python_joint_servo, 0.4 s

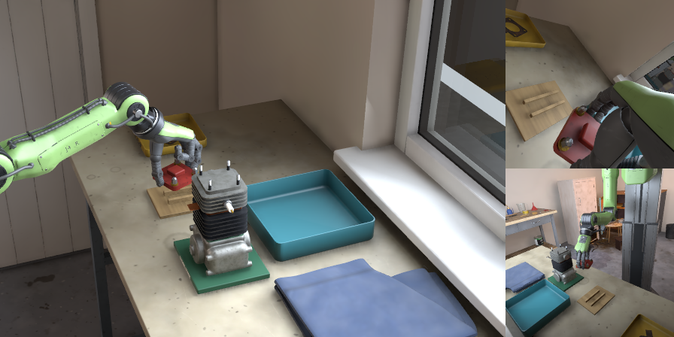R joints 4 -2 100 -65 -13, 512 -147 147, 4 -10 -99, 98 18 2, 69, tips 15 4 124, 24 88 125, 6 87 125, -10 43 56. Torso joints 856. Base. Camera -236 -1418 1039, 51 69 -52, 81 -59 1
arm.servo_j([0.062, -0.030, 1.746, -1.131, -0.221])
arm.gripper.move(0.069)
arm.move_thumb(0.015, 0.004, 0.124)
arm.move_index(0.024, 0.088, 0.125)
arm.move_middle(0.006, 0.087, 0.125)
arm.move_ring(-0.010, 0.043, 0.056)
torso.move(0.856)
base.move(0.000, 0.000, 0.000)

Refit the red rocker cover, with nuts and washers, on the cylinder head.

arm.servo_j([0.129, -0.016, 1.949, -1.403, -0.201])
arm.gripper.move(0.054)
arm.move_thumb(0.014, 0.023, 0.123)
arm.move_index(0.023, 0.081, 0.126)
arm.move_middle(0.006, 0.077, 0.124)
arm.move_ring(-0.011, 0.042, 0.056)
